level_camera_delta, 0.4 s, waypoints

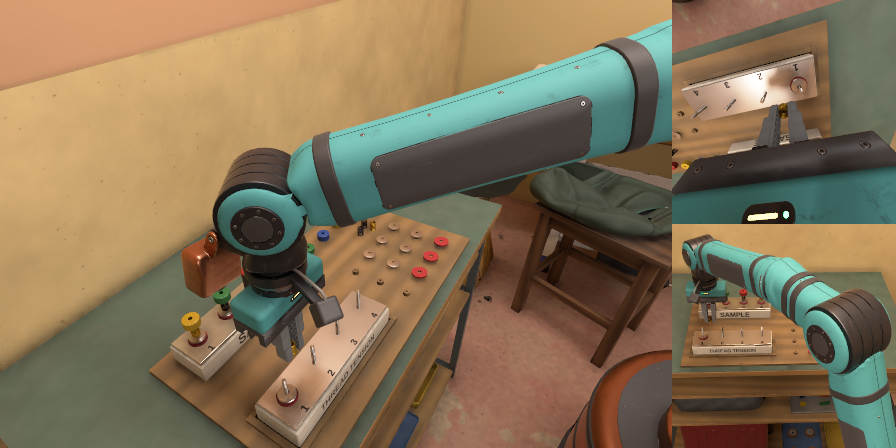R -79 433 328, 0 100 1, -56 0 -83, 12. Camera 1279, -3 59 81, 100 4 0

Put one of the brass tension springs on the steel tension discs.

R490513470499499500497
